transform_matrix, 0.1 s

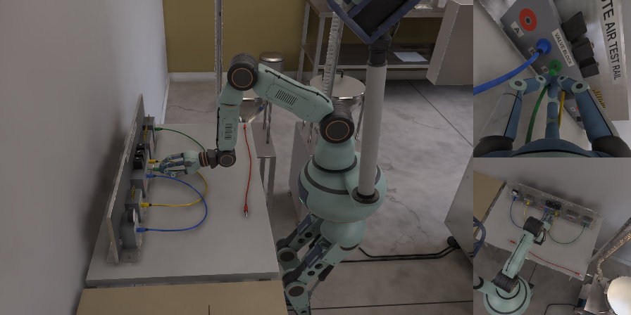R 605 -59 905, 98 0 -21, 11 -87 49, 1, tips 0 -10 146, 2 2 145, -10 7 145. Base. Camera 437 1266 1856, -7 -82 -57, -100 7 2
matrix: 0.183 0.107 0.977 0.605 0.499 -0.867 0.001 -0.059 0.847 0.488 -0.212 0.905; gripper: 0.001; thumb: 0.000 -0.010 0.146; index: 0.002 0.002 0.145; middle: -0.010 0.007 0.145
base: 0.000 0.000 0.000

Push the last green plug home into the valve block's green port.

matrix: 0.183 0.107 0.977 0.611 0.500 -0.866 0.002 -0.060 0.847 0.488 -0.212 0.905; gripper: 0.000; thumb: 0.000 -0.003 0.143; index: -0.006 -0.004 0.140; middle: -0.002 0.002 0.141
